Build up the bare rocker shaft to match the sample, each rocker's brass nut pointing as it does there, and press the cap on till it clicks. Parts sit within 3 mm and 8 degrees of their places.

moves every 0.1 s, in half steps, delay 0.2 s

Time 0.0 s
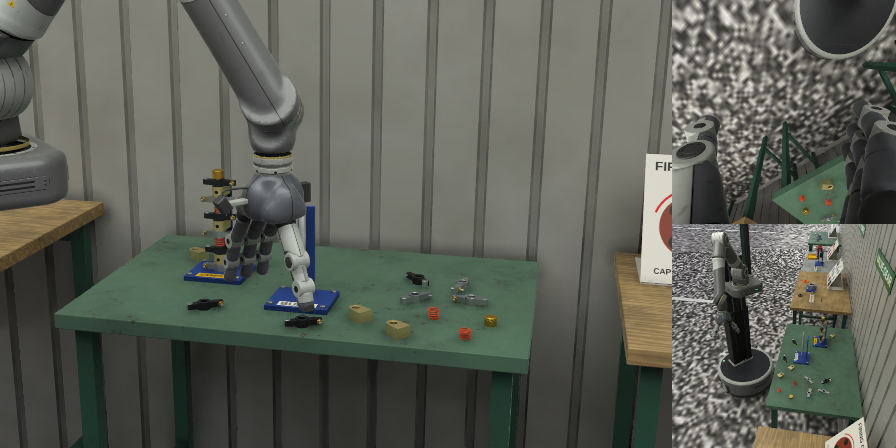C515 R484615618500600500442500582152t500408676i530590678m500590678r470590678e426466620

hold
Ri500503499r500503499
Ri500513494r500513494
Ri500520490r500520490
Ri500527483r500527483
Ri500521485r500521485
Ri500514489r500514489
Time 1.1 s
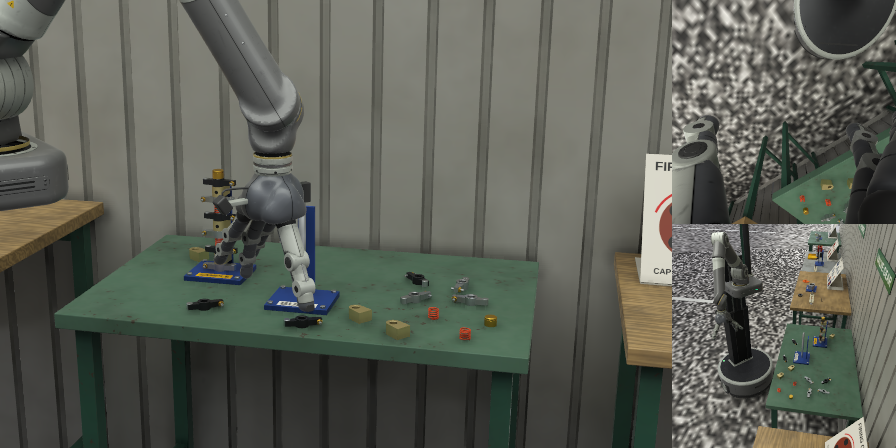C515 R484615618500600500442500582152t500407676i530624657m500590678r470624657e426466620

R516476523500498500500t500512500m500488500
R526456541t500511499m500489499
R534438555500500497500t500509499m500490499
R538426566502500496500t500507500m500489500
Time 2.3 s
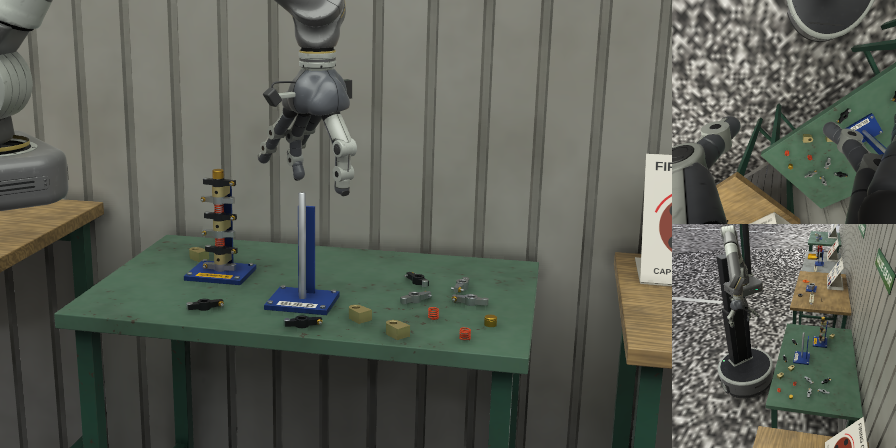C515 R501575655501600500441500580102t500435676i530625657m500560678r470625657e417457636

R526422576t500504500
R524426570t500503499i500501499m500507500r500501499
R521434565500502500500
R517450552
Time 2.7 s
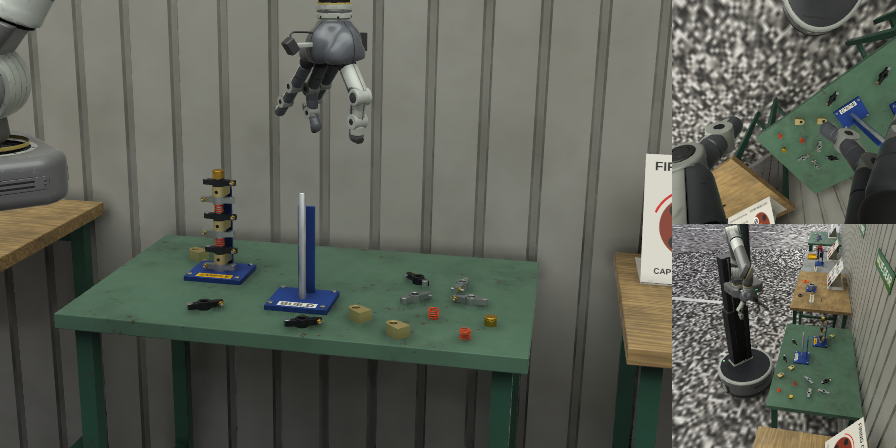C515 R507559670500600500441500580097t500437676i530625657m500557678r470624657e417458641

R512468537500502500500i500502498r500502498
R508486520
R504496507
hold
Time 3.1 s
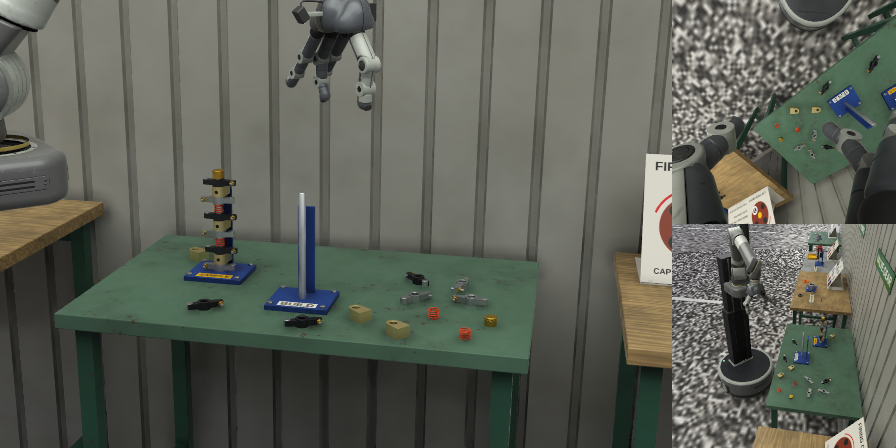C515 R510549680500600500442501581097t500439676i530623659m500559678r470623659e419459645

hold
B500500499
B500500493
B500500481
B500500468
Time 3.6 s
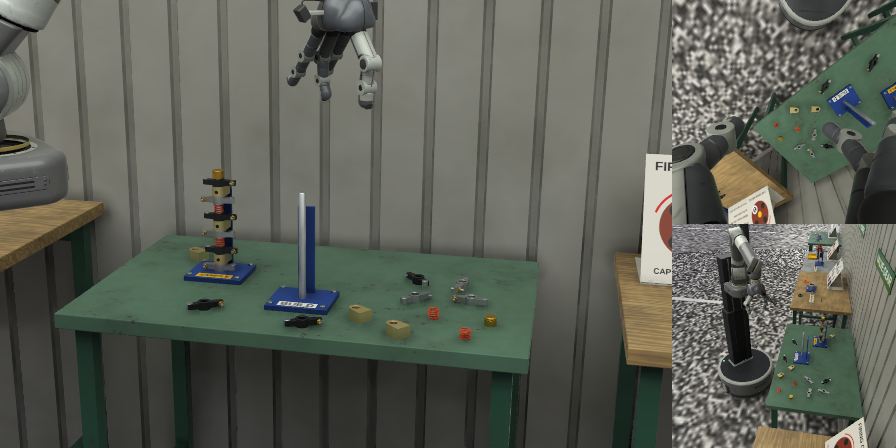C515 R510549680500600500442500582097t500439676i530623659m500559678r470623659e420459646

R502500496501502501500 B500500457
B500500447
R500500497 B500500439
R500500497 B500500432
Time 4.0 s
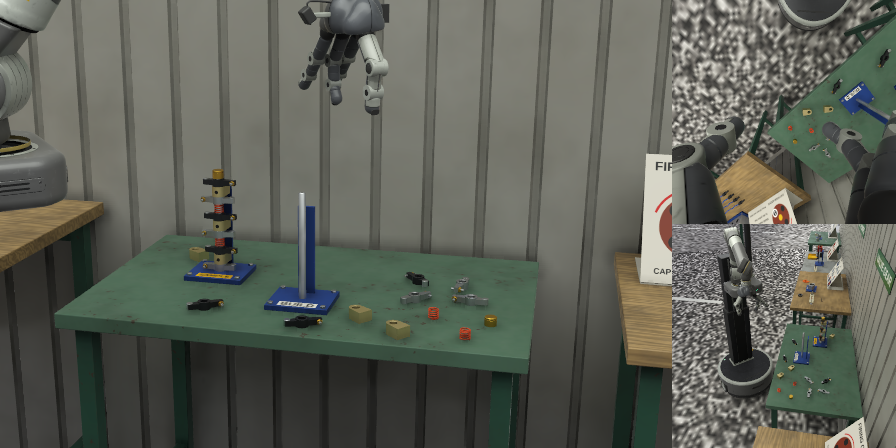C515 R515549663500600500452500588097t500439676i530623659m500559678r470623659e421460640

B500500427
B500500425
B500500425
B500500426
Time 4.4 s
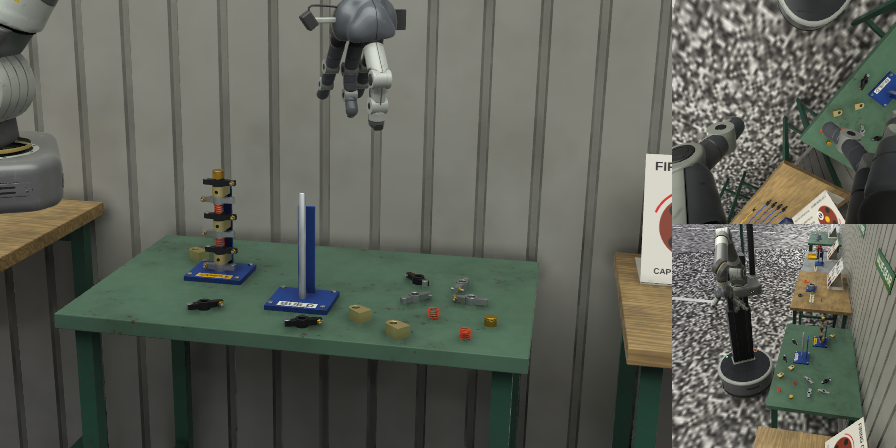C515 R518549628500600500472500596097t500439676i530623659m500559678r470623659e422460626

B500500430
B500500436
B500500444
B500500454
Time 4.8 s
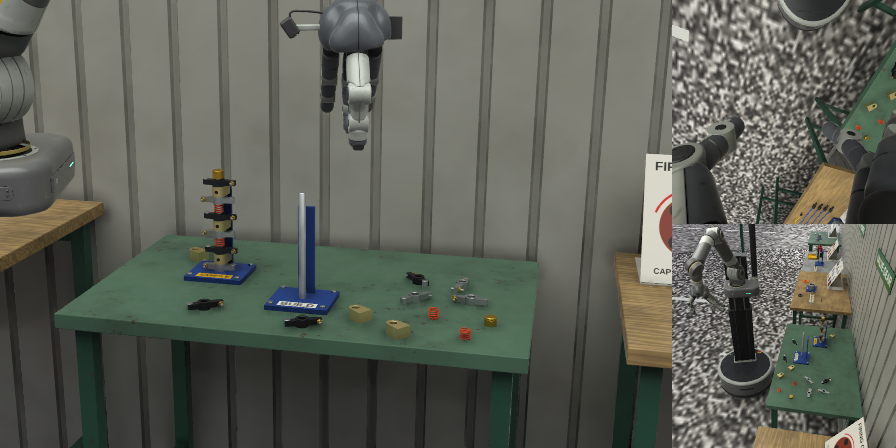C515 R512549589500600500496500600097t500439676i530623659m500559678r470623659e418460608

R500500503 B500500464
B500500476
B500500489
R501500504 B503500498
